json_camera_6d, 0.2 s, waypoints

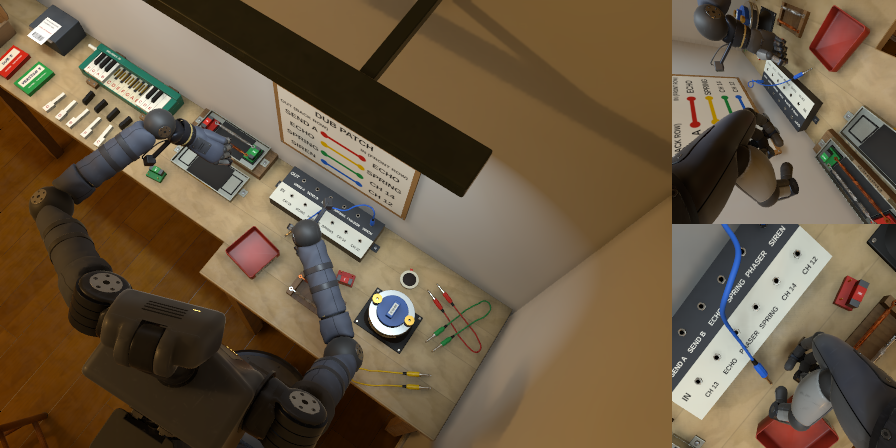R -112 28 1682, -57 -21 79, 61 54 58, 13, tips 17 27 106, 17 67 107, 6 44 74, -10 40 66, -21 39 60. L -312 -202 1588, 17 -22 96, -78 -63 -1, 13, tips 17 -27 107, 17 -67 107, 6 -44 74, -10 -40 66, -21 -39 59. Base. Camera 1647, 2 -37 -93
{"right": {"position": [-0.112, 0.028, 1.682], "rotation": [0.554, -0.813, 0.182, 0.607, 0.543, 0.580], "gripper": 0.013, "thumb": [0.017, 0.027, 0.106], "index": [0.017, 0.067, 0.107], "middle": [0.006, 0.044, 0.074], "ring": [-0.010, 0.040, 0.066], "little": [-0.021, 0.039, 0.060]}, "left": {"position": [-0.312, -0.202, 1.588], "rotation": [-0.605, 0.748, 0.275, -0.779, -0.627, -0.008], "gripper": 0.013, "thumb": [0.017, -0.027, 0.107], "index": [0.017, -0.067, 0.107], "middle": [0.006, -0.044, 0.074], "ring": [-0.010, -0.040, 0.066], "little": [-0.021, -0.039, 0.059]}, "base": [0.000, 0.000, 0.000]}

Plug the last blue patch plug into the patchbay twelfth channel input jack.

{"right": {"position": [-0.117, 0.012, 1.726], "rotation": [0.552, -0.814, 0.181, 0.606, 0.541, 0.584], "gripper": 0.013, "thumb": [0.017, 0.027, 0.106], "index": [0.017, 0.067, 0.107], "middle": [0.006, 0.044, 0.075], "ring": [-0.010, 0.040, 0.066], "little": [-0.021, 0.040, 0.060]}, "left": {"position": [-0.312, -0.202, 1.587], "rotation": [-0.599, 0.751, 0.278, -0.782, -0.623, -0.004], "gripper": 0.013, "thumb": [0.017, -0.027, 0.107], "index": [0.017, -0.067, 0.107], "middle": [0.006, -0.043, 0.073], "ring": [-0.010, -0.040, 0.065], "little": [-0.021, -0.039, 0.058]}, "base": [0.000, 0.000, 0.000]}
